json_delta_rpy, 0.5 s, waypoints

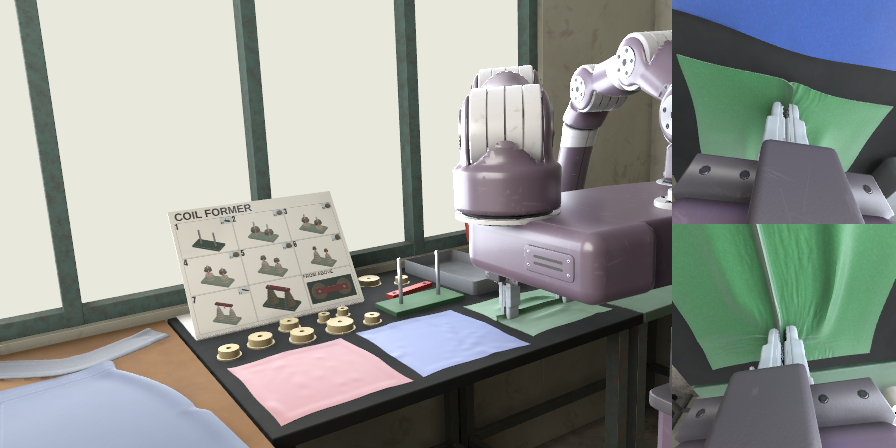R 461 -307 14, 0 0 -100, 100 9 0, 7. L 447 -136 13, 0 0 -100, 100 9 0, 5. Base. Camera -540 684 460, 90 -39 -18, -40 -91 -7

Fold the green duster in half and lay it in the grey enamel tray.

{"right": {"position": {"x": 0.1, "y": -0.1, "z": 20.4}, "rotation": {"roll": -0.1, "pitch": -0.1, "yaw": -0.2}, "grip": 0.06}, "left": {"position": {"x": 1.4, "y": 0.0, "z": 19.9}, "rotation": {"roll": -0.2, "pitch": -0.1, "yaw": 0.0}, "grip": 0.00}}
